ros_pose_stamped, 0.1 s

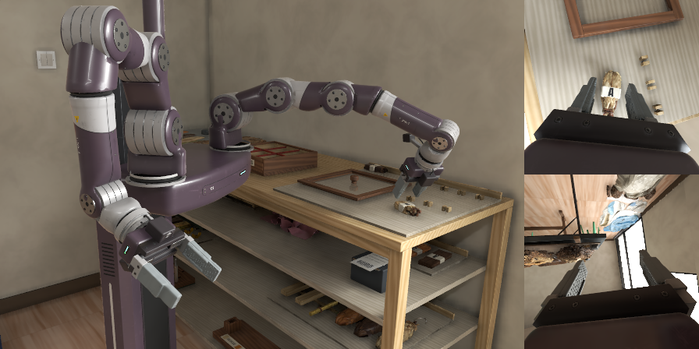R 295 -431 922, 86 -12 -50, 13 99 -2, 94. L 554 306 908, -36 46 -81, 79 61 0, 53. Base. Camera 651 -1016 1277, -37 90 -25, 92 38 1
right_pose: {position: {x: 0.2949, y: -0.4311, z: 0.9218}, orientation: {x: 0.052, y: 0.864, z: -0.040, w: 0.499}}
right_gripper: {position: 0.0940}
left_pose: {position: {x: 0.5538, y: 0.3056, z: 0.9081}, orientation: {x: -0.419, y: -0.855, z: -0.133, w: 0.275}}
left_gripper: {position: 0.0531}
base: {forward: 0.0000, left: 0.0000, turn_left: 0.000}

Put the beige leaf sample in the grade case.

right_pose: {position: {x: 0.2951, y: -0.4311, z: 0.9217}, orientation: {x: 0.052, y: 0.864, z: -0.041, w: 0.500}}
left_pose: {position: {x: 0.5546, y: 0.3064, z: 0.8925}, orientation: {x: -0.418, y: -0.855, z: -0.133, w: 0.275}}
base: {forward: -0.0001, left: 0.0000, turn_left: 0.000}
